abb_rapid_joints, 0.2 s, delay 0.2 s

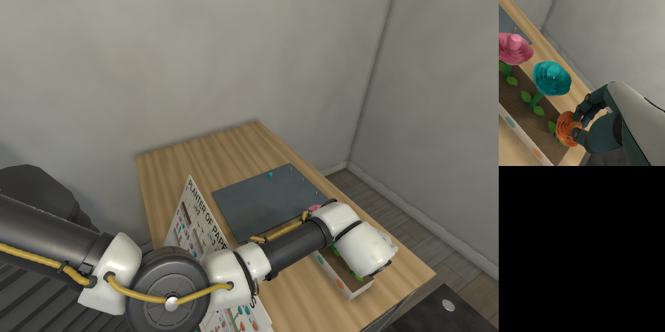R joints 22 47 53 55 -47 -21, 474 -643 135, 6 -2 -100, 98 -19 6, 6, tips 15 37 124, 24 58 125, 6 57 125, -10 43 56, -22 42 51. Torso joints 449. Base. Camera 76 -608 697, 63 46 -63, 56 -83 -5
MoveAbsJ [22.1,47.2,53.5,55.4,-46.6,-20.5], vmax, fine, tool0;
g_MoveTo 5.9;
Set_thumb [15.0,36.6,123.8];
Set_index [24.0,58.2,124.7];
Set_middle [6.4,56.8,124.7];
Set_ring [-10.4,42.5,56.0];
Set_little [-22.0,42.0,51.1];
Set_torso [449.1];
Set_base [0.0,0.0,0.0];

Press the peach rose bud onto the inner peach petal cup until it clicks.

MoveAbsJ [22.2,47.3,53.6,55.6,-46.8,-20.5], vmax, fine, tool0;
g_MoveTo 16.4;
Set_thumb [14.8,30.2,124.0];
Set_index [23.9,64.2,125.0];
Set_middle [6.3,62.3,124.8];
Set_ring [-10.7,42.4,56.0];
Set_little [-21.6,42.0,51.1];
Set_base [-0.1,0.1,0.0];
